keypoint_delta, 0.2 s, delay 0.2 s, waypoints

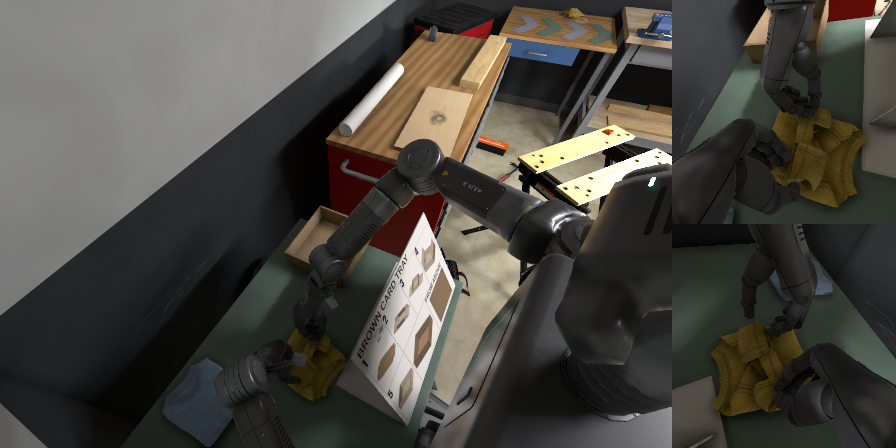R -62 826 325, 34 91 -24, -92 28 -26, 0, tips 15 45 122, 21 58 125, 4 55 124, -13 53 122, -27 55 109. L -128 816 232, 30 94 -15, 17 -21 -96, 27, tips 15 -26 124, 21 -68 125, 4 -68 125, -12 -69 122, -27 -71 110. Base. Camera 1689, -2 76 65, 100 2 0

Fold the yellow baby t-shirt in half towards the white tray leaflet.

R500500500t501513494i499489496m500498499r500500500l500500500 L497496502500497487495502511t500506500i500494500m500494500r500494500l500494499 B500500500
